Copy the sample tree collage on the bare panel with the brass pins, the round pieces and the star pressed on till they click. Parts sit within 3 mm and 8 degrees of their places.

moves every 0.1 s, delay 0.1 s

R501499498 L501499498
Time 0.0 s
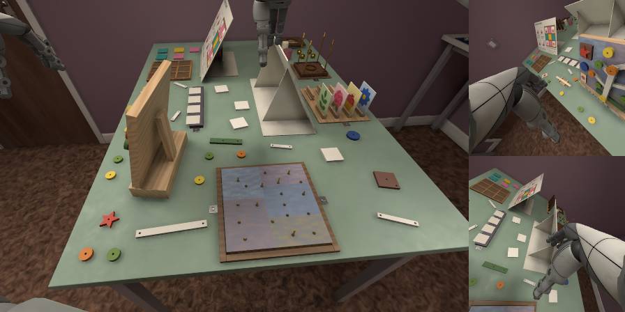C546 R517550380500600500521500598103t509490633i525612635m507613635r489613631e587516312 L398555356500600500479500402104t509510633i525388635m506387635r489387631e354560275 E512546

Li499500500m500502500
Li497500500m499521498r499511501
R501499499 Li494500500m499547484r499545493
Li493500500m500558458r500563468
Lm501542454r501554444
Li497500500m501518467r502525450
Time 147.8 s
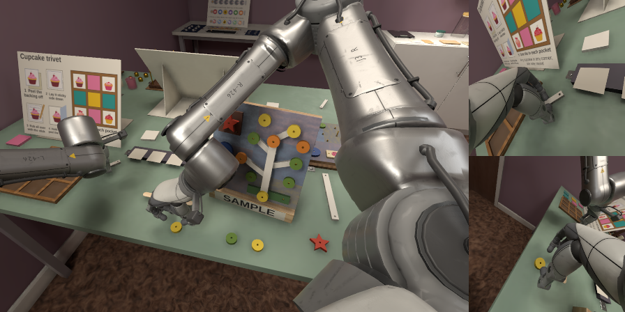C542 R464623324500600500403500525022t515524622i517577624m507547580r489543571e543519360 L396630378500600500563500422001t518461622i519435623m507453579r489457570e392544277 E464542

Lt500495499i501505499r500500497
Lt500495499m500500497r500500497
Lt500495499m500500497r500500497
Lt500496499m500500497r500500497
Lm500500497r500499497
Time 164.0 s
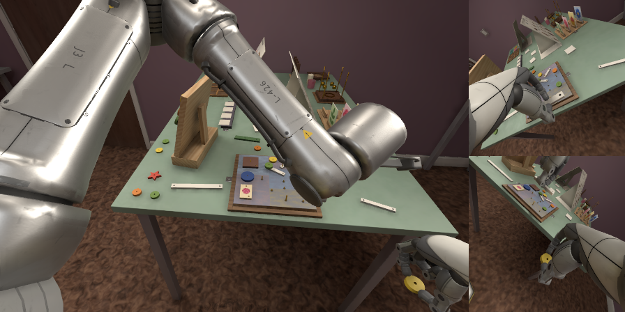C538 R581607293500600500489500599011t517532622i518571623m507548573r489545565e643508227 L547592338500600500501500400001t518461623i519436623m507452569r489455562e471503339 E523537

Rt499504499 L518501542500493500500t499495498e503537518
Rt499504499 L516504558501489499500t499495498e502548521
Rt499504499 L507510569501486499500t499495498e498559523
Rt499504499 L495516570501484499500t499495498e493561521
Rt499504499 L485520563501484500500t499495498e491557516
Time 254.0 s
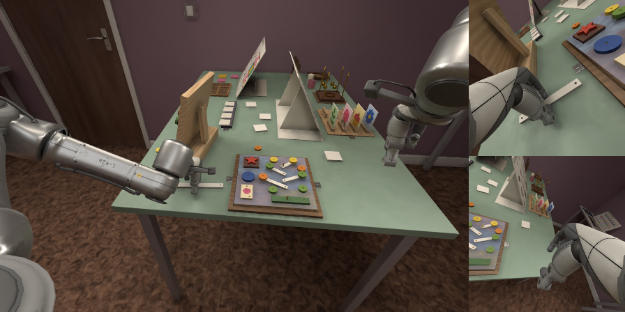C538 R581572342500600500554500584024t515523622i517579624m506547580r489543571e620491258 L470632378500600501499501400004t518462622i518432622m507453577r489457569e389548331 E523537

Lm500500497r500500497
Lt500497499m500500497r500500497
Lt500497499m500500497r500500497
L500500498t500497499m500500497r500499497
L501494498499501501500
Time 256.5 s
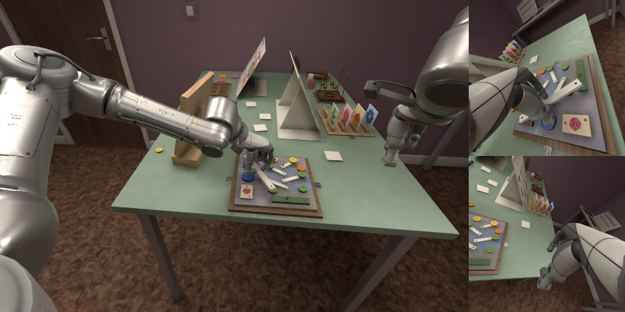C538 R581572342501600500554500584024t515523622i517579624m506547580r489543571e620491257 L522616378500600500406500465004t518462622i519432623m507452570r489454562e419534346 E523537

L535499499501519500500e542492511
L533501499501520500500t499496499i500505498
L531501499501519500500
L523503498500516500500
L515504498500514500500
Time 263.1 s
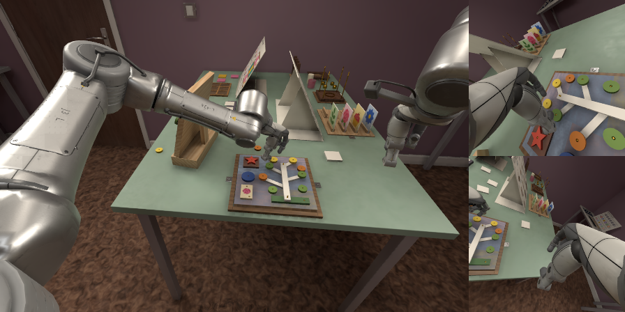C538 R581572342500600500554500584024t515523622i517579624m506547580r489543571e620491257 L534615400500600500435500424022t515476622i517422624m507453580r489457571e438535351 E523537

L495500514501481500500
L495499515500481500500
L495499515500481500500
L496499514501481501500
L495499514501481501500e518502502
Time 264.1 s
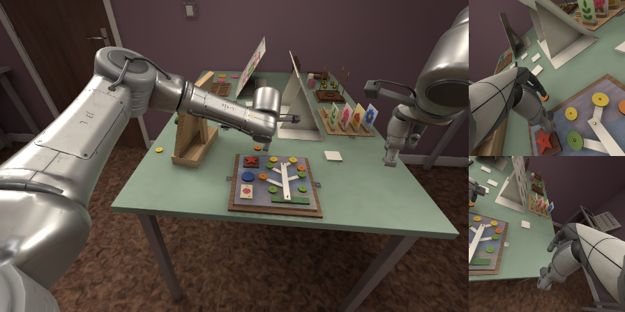C538 R581572342500600500554500584024t515523622i517579624m506547580r489543571e620491257 L528616417500600500500500400022t515476622i517422624m507453580r489457571e451539352 E523537

L494502517500481500500
L495503518501481500500
L494504518501481501500
L494505518501481501500
L495507516501481500500e532514497
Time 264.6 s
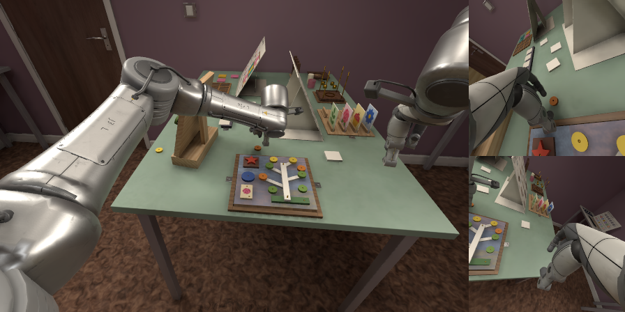C538 R581572342500600500554500584024t515523622i517579624m506547580r489543571e619491257 L526618426500600499531499405022t515476622i517422624m507453580r489457571e462544352 E523537

L496510513501481500500
L497510508501484500500
L497511504500487501500
L498508502500491501500
L499506500501494500500
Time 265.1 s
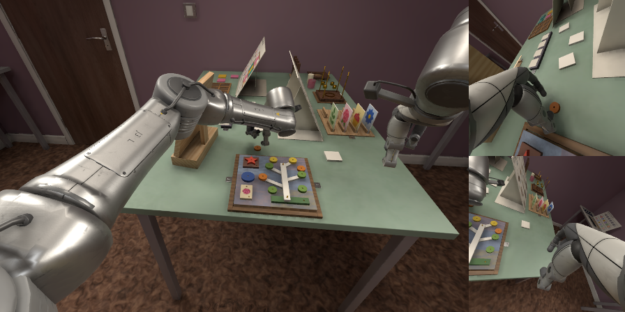C538 R581573342500600500554500584024t515523622i517579624m506547580r489543571e619491257 L524624432500600499558499418022t515476622i517422624m507453580r489457571e474551350 E523537

L499503499501496500500
hold
hold
hold
hold
L499508498
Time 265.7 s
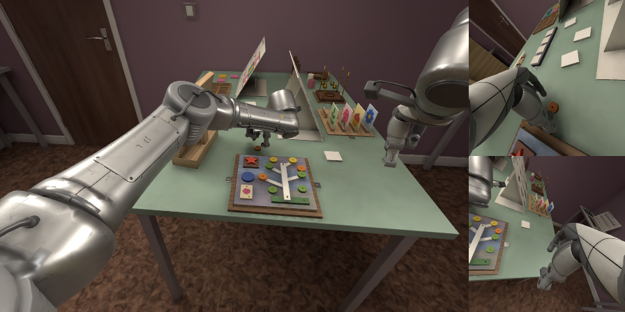C538 R581572342500600500554500584024t515523622i517579624m506547580r489543571e619491257 L524625432500600500561500420022t515476622i517422624m507453580r489457571e475553350 E523537

L498516498
L498517498
L499511499
L499507499
L499505498
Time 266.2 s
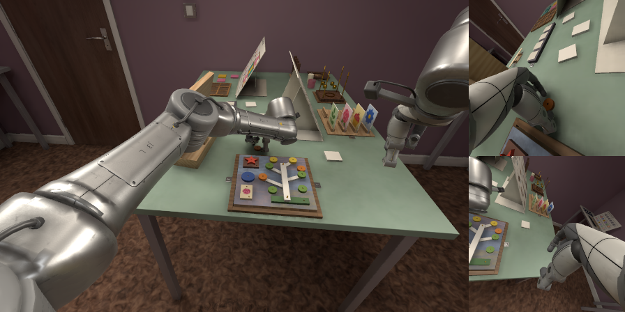C538 R581573342500600500554500584024t515523622i517579624m506547580r489543571e619491257 L524632432500600500561500420022t515476622i517422624m507453580r489457571e476558350 E523537

hold
Li500499500
Lt500498500i500501500
Lt501495500i501504501
hold
Lt501495500
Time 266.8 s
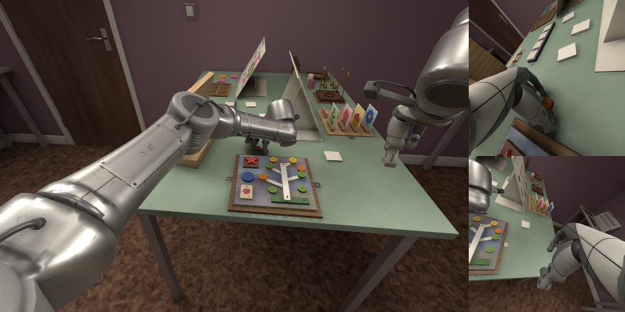C538 R581572342500600500554500584024t515523622i517579624m506547580r489543571e620491257 L524632432500600500561500420017t516472622i518425623m507453580r489457571e477558350 E523537

L500503498t501495500i500505500
Lt501495500i500505500
Lt501495500
Lt500498500i500501500
Lt500498499i500502499m500500499r500500499
Lt500496499i501505499m500500497r500500497
Lt500496499m500500496
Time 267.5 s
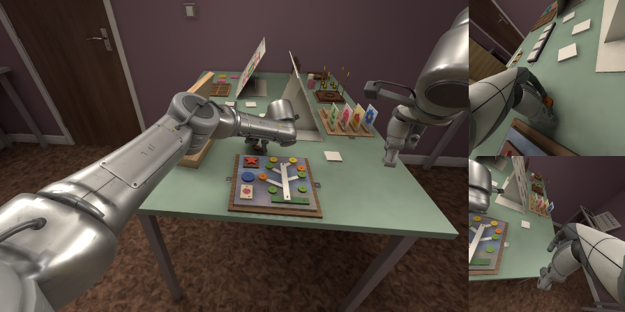C538 R581572342500600500554500584024t515523622i517579624m506547580r489543571e619491257 L524632432500600500561501421011t517467622i518427623m507453580r489457571e477558350 E523537

Lt500496499r500500497
Lt500496499m500500497r500500497
Lt500496499m500500497r500500497
hold
L500501497t500496499m500500497r500499497
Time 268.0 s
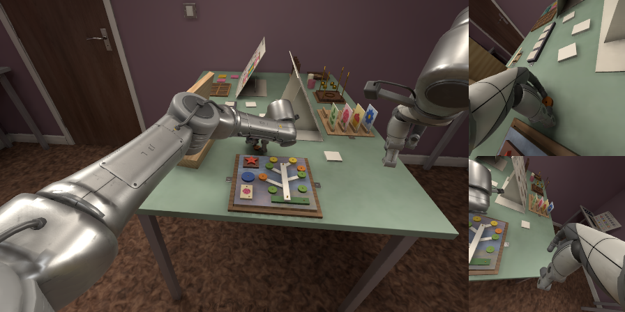C538 R581572342500600500554500584024t515523622i517579624m506547580r489543571e620491257 L524632432500600500561500421010t517467622i518428623m507453574r489457566e477558350 E523537

L500495497
L501487497t500496499m500500497r500499498
L501476495
L503469491500501500500t500496499m500499498r500499498e496479501
L508467480500503500500e491473501
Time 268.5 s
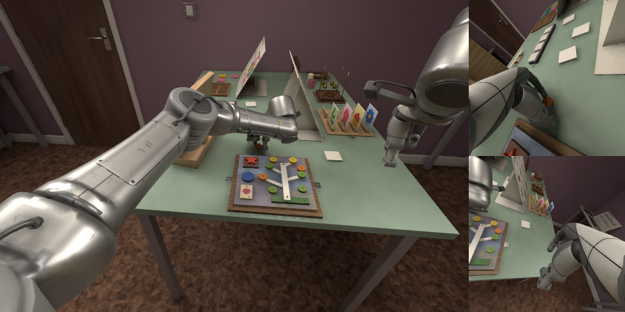C538 R581572342500600500554500584024t515523622i517579624m506547580r489543571e619491257 L525625430500600500560500420010t517467622i518428623m507453570r489455563e474552350 E523537

L514470470500505500500e491473501
L519479461499507500500
L522489456499508500500
L523496454499507500500
L523499455499507500500
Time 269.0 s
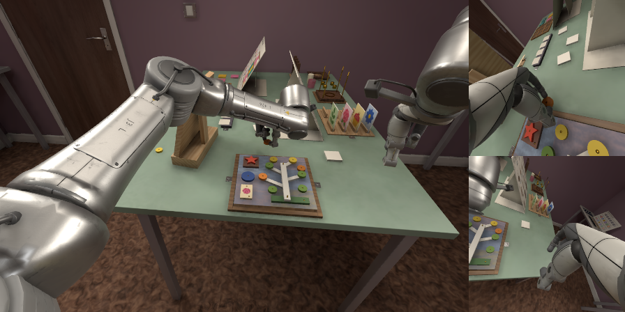C538 R581572342500600500554500584024t515523622i517579624m506547580r489543571e619491257 L533615414500600501551501414011t517467622i518428623m507452570r489455561e469540351 E523537

L521501459499506500500e508495498
L517502465499505500500
L512505476499504500500
L507507486499503500500
L503506493
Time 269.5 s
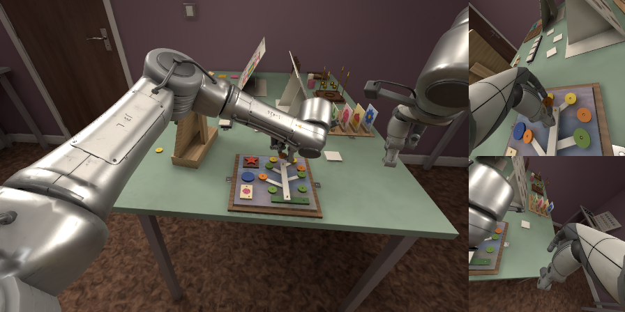C538 R581572342500600500554500584024t515523622i517579624m506547580r489543571e619491257 L543618397500600500543500410011t517467622i518428623m507452570r489455561e471539351 E523537

L500503497
hold
hold
hold
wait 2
L499502499501501501500
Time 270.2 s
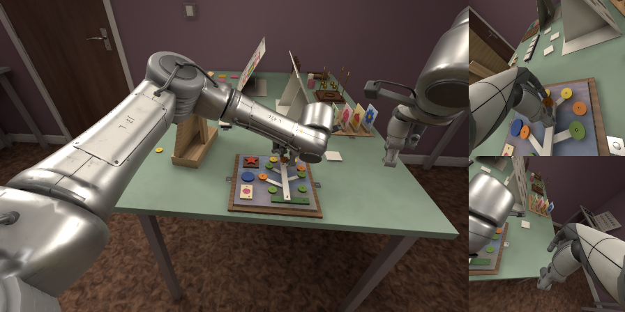C538 R581572342500600500554500584024t515523622i517579624m506547580r489543571e619491257 L543619396500600500543500410011t517467622i518428623m507452570r489455561e471539350 E523537

L500504499502501501500
L500505499
L499504499501500500500
L498503500
L497503500
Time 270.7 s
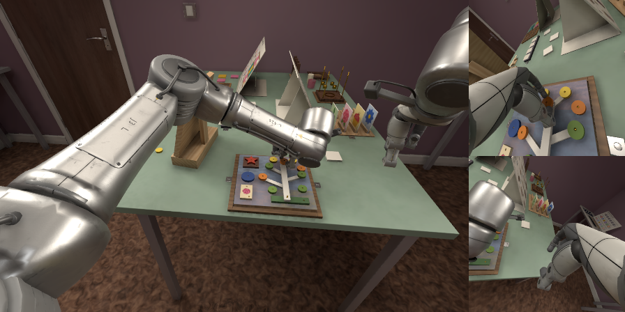C538 R581572342500600500554500584024t515523622i517579624m506547580r489543571e619491257 L543621396499600502542502409011t517467622i518428623m507452570r489455561e471541350 E523537

L498504500
L499505499t500497500
Lt500499500i500501500
Lt500501500i500499500
hold
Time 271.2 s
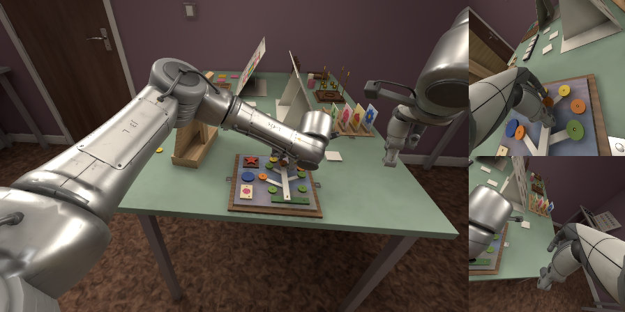C538 R581572342500600500554500584024t515523622i517579624m506547580r489543571e619491257 L543623396499600502542502409012t517468622i518427623m507452570r489455561e471542351 E523537

Lt500501500i500499500
Lt500501500i500499500
Lt500503500i500497500
Lt499506500i499496500m500501503r500501503
Lm500501506r500501506
Li499499500m500501507r500502507
Lt500502500m500500506r500501506
Lm500500504
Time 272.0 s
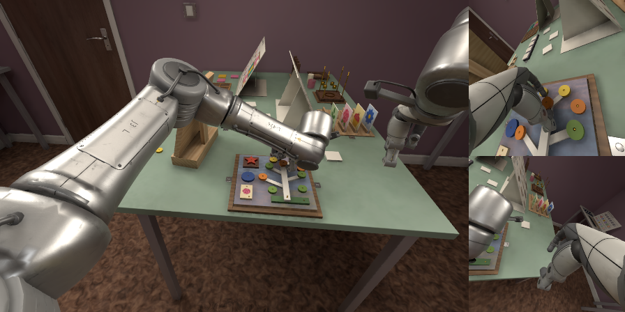C538 R581572342500600500554500584024t515523622i517579624m506547580r489543571e619491257 L543623396499600502542502409020t516474622i517423624m507453576r489456568e471542351 E523537

L499498499m500500503r500500502
L499496499
L499494499r500500501
L499492499499500499500
L499491500498500499500t500498500i500502500
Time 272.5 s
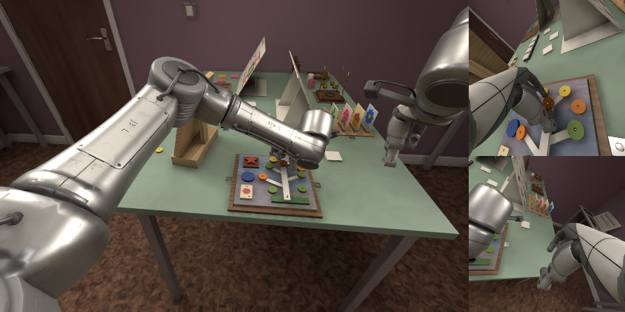C538 R581572342500600500554500584024t515523622i517579624m506547580r489543571e619491257 L542621396499600501542502409021t515475622i517423624m507453580r489457571e471541351 E523537

L498493500t501495500i501505500
L498496500
L498499500t501495500i501505500
Lt501495500i501505500
Lt501495500i500505500
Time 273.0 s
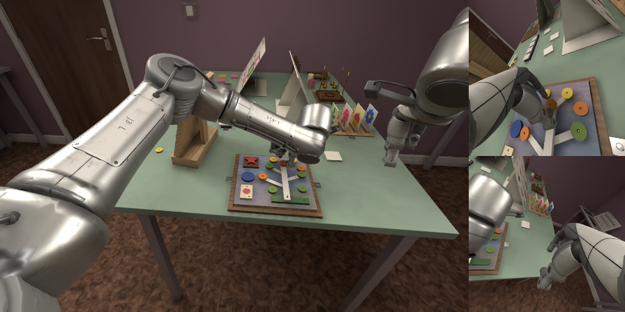C538 R581572342500600500554500584024t515523622i517579624m506547580r489543571e619491257 L542619396500600500542500409011t516469622i518430624m507453580r489457571e470540351 E523537

Lt500498499i500502499
Lt500495499i500505498m500500497r500500497
Lt500499500i500501500m500499500r499500500
Lt500500501i500500501r500500501
L500500499t500498501i500502501
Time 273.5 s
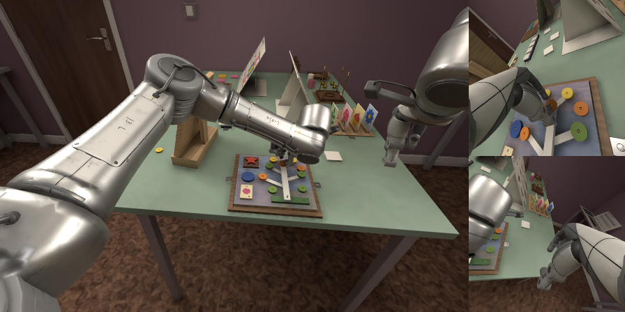C538 R581572342500600500554500584024t515523622i517579624m506547580r489543571e619491257 L542619396500600500542500409005t517465622i518433623m507453579r489457571e470540351 E523537

L499501499t501496501i501504501
L499501499t501495500i501505500
Lt501495500i500505500
L499501499t501494500i500505500
L499503499t501495500i500505500
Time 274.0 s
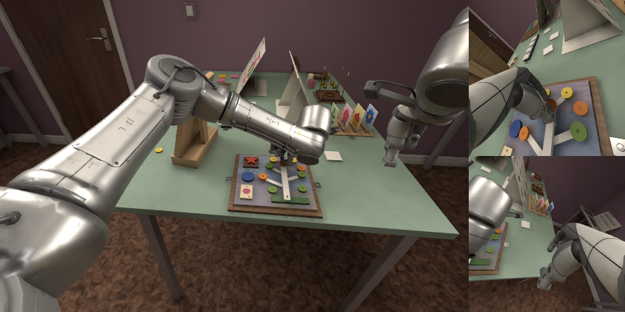C538 R581572342500600500554500584024t515523622i517579624m506547580r489543571e619491257 L542620396500600500542500409000t518458623i519440624m507453580r489457571e470541351 E523537

L500505499t501495500i501505500
L500507499t500497499i500503499r500500499e504503499
L499511498t501494497i501506497m500500498r500500497
L500515498t501491496i502508496m500500496
L500517498t501492497r500500497
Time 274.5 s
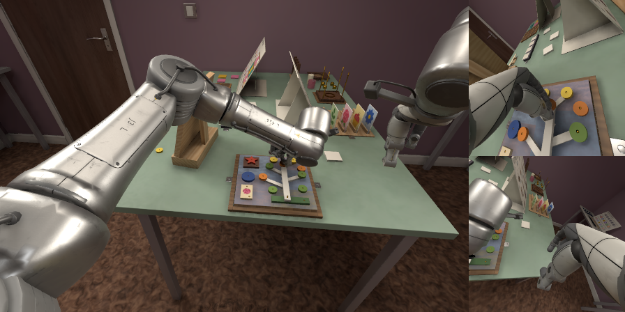C538 R581572342500600500554500584024t515523622i517579624m506547580r489543571e620491258 L542622397500600501542501409000t519455621i520443622m507452579r489457570e471542351 E523537

L500519498t501492498i501507498m500500497r500500497
L500519498t500493499m500500497r500500497
Lt500493499m500500497r500500497
L500519498m500500497r500499497
Lt501492499m500500497r500499497
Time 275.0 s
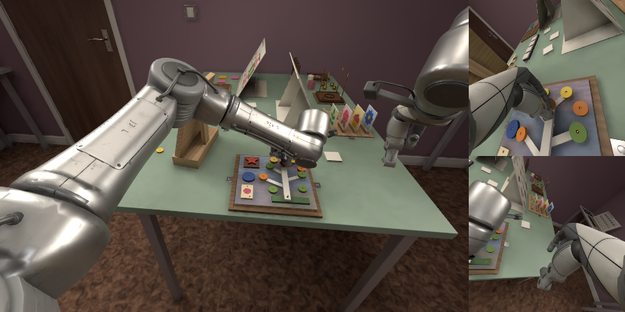C538 R581572343500600500554500584024t515523622i517579624m506547580r489543571e620492259 L543622398501600501542501409000t519455620i520443621m507452573r489456565e471543352 E523537

L500517498
L500506498t501492499m500500497r500499497
L499493498
L493481497499501501500t501493499m500499497r500499498
L484471495500502500500t501493498r500499499e481480501
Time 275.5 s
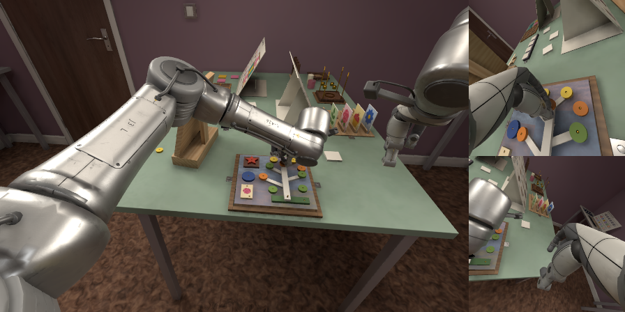C538 R581573342500600500554500584024t515523622i517579624m506547580r489543571e619491257 L541619396500600499541500409000t519454622i520443623m507452569r489455561e468540350 E523537

L468469491500505500500t499500499i500500499m500500502r500500502e464474501
L454474489500507500500t498512500i499488500m500503505r500501506
L446481490500509500500t496521500i497480500m499500508r500501508
L445486491499509500500m499500505r500500507
L445489490499510501500m500500507r500501505e440488491
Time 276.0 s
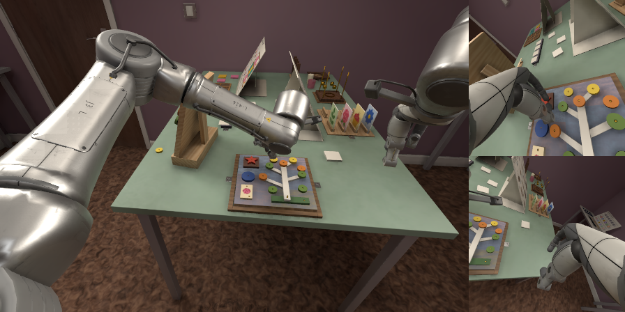C538 R581572342500600500554500584024t515523622i517579624m506547580r489543571e620491257 L519607392500600500529500404017t516472622i517426623m507452575r489455568e442529350 E523537

L444490488499510501500r500501503e440489487
L444490487500510500500i500499500m500500504e438491482
L444491488499510500500t500501500
L445491488499511500500
L445490488499512500500
